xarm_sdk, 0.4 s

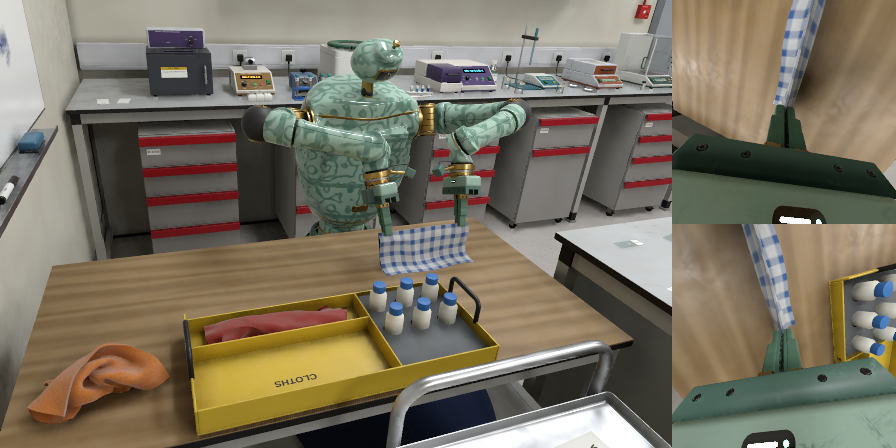R 603 -117 897, 38 11 -92, 92 -1 38, 2. L 604 98 897, 38 -11 -92, -92 -1 -39, 2. Base. Camera 1600 -640 1462, -84 32 -44, 34 94 5
right.set_servo_cartesian([603.3, -117.4, 896.9, 157.4, -5.9, 91.5])
right.set_gripper_position(17)
left.set_servo_cartesian([603.7, 97.9, 896.5, -157.1, -5.9, -91.9])
left.set_gripper_position(17)
base.move(0.0, 0.0, 0.0)

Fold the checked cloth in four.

right.set_servo_cartesian([568.3, -117.8, 869.4, 152.4, -5.8, 92.1])
right.set_gripper_position(24)
left.set_servo_cartesian([567.6, 98.6, 867.8, -151.8, -5.4, -92.0])
left.set_gripper_position(24)
base.move(-0.1, 0.2, 0.0)
